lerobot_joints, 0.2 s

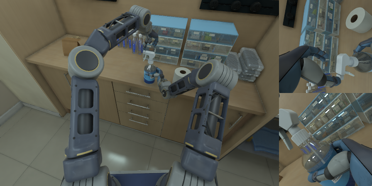R joints 28 60 30 102 146 58 -100, 867 -90 89, 55 83 0, 83 -55 0, 70, tips 13 -3 104, 18 80 106, 4 80 106, -11 80 101. L joints 11 53 70 55 -55 56 -20, 863 -74 266, 26 19 -95, -58 81 0, 56, tips 13 -5 105, 20 -74 105, 5 -73 105, -8 -34 55. Torso joints 498. Camera 143 -2 632, 69 -2 -72, -2 -100 0
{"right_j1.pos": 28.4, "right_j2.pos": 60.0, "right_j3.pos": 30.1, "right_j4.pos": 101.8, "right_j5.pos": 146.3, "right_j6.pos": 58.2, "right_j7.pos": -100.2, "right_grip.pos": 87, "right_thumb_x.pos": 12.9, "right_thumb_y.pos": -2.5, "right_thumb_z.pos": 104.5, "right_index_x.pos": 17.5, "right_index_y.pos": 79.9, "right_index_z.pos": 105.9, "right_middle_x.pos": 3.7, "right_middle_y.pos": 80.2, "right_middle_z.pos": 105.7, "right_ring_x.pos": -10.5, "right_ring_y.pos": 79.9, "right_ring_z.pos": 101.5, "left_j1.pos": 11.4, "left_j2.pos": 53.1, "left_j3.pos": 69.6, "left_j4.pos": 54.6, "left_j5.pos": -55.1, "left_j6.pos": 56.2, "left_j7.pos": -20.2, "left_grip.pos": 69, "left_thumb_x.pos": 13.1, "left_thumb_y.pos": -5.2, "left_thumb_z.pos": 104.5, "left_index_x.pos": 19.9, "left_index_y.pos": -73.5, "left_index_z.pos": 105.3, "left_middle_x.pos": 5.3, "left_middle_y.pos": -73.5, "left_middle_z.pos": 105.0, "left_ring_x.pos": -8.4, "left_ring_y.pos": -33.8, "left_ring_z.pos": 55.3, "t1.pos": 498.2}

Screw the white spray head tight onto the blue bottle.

{"right_j1.pos": 28.4, "right_j2.pos": 59.9, "right_j3.pos": 30.1, "right_j4.pos": 101.8, "right_j5.pos": 146.3, "right_j6.pos": 58.1, "right_j7.pos": -100.1, "right_grip.pos": 68, "right_thumb_x.pos": 15.8, "right_thumb_y.pos": 40.5, "right_thumb_z.pos": 99.5, "right_index_x.pos": 17.0, "right_index_y.pos": 53.5, "right_index_z.pos": 105.6, "right_middle_x.pos": 3.6, "right_middle_y.pos": 66.3, "right_middle_z.pos": 104.6, "right_ring_x.pos": -10.1, "right_ring_y.pos": 72.1, "right_ring_z.pos": 102.0, "left_j1.pos": 11.5, "left_j2.pos": 52.9, "left_j3.pos": 69.5, "left_j4.pos": 54.8, "left_j5.pos": -55.1, "left_j6.pos": 56.2, "left_j7.pos": -19.9, "left_grip.pos": 69, "left_thumb_x.pos": 13.1, "left_thumb_y.pos": -5.2, "left_thumb_z.pos": 104.5, "left_index_x.pos": 19.3, "left_index_y.pos": -73.4, "left_index_z.pos": 105.3, "left_middle_x.pos": 5.3, "left_middle_y.pos": -73.1, "left_middle_z.pos": 105.1, "left_ring_x.pos": -8.4, "left_ring_y.pos": -33.8, "left_ring_z.pos": 55.4, "t1.pos": 498.3}
